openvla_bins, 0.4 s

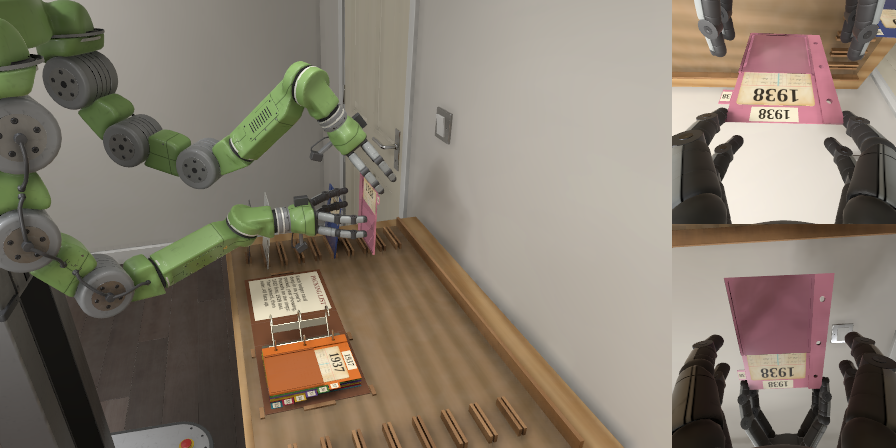R 37 -29 1127, 97 -13 22, -25 -47 85, 126, tips 19 -76 146, 18 76 145, -18 75 146, -18 -76 145. L 89 -119 1092, 59 63 51, -25 -46 85, 121, tips 18 69 146, 18 -68 146, -18 -58 148, -18 59 148. Base. Camera 719, -1 -89 -46

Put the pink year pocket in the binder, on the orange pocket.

150 125 132 126 127 129 255 128 126 127 128 130 128 128 131 128 128 126 128 128 128 128 128 128 128 215 128 128 128 128 128 128 128 128 128 128 128 128 128 128 128
